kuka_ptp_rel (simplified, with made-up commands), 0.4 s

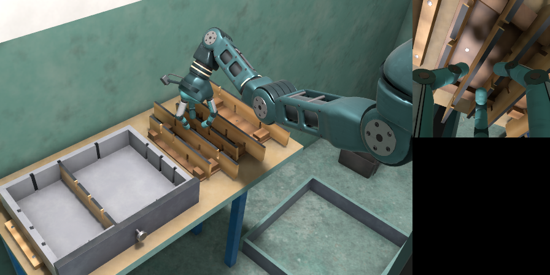R joints 45 58 45 41 -107 89, 520 -346 92, 0 0 -100, -55 -84 0, 41, tips 0 -29 152, 25 14 152, -25 14 152. Torso joints 643. Base. Camera 273 624 895, 16 -74 -65, -97 -25 5

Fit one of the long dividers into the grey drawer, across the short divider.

PTP_REL {A1 -0.01, A2 0.05, A3 -5.03, A4 -0.91, A5 3.77, A6 -3.37}
GRIP(32.4)
SET_thumb({thumb_x 0.0, thumb_y 4.8, thumb_z -0.4})
SET_index({index_x -4.0, index_y -3.0, index_z 0.3})
SET_middle({middle_x 3.9, middle_y -2.0, middle_z 0.4})
